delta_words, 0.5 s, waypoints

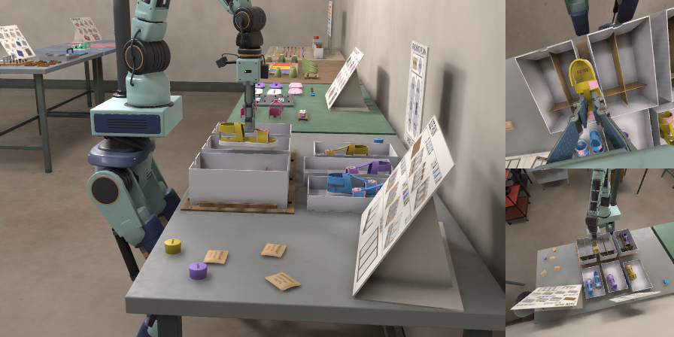R -6 344 1562, 0 100 2, 10 -2 100, 10. Base. Camera 524, 0 29 96, 100 0 0

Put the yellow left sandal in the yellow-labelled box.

R left 42 down 6 near 39 tipnear 1 tipleft 1 close 10 B500500500
